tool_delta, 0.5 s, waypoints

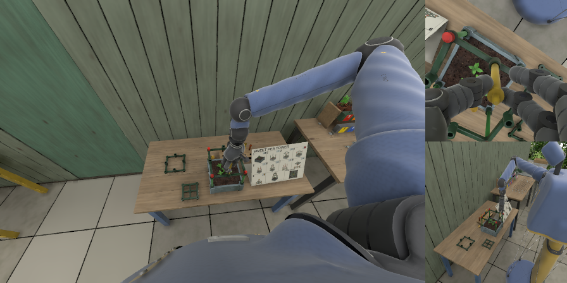R 100 675 406, -2 100 0, -82 -2 -57, 11, tips 0 -15 177, 15 25 178, -15 12 179. Base. Camera 1039, 0 76 65, 100 0 0

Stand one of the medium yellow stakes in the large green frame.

R501499512500500500489t500509497i500499500m500485494 B500500500
